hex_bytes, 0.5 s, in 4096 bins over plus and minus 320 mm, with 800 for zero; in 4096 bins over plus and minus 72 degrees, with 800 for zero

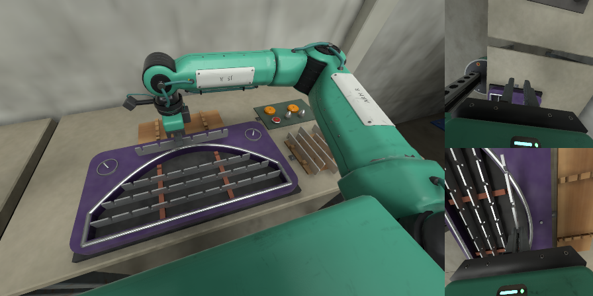R -133 378 343, -1 100 -1, -29 1 96, 4. L -565 240 127, 0 100 0, -29 0 96, 22. Base. Head -17 50. Camera 1346, 0 77 64, 100 0 0

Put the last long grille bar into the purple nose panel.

80479888D7F97FC800FFF800800800800800800CD7800800800800800
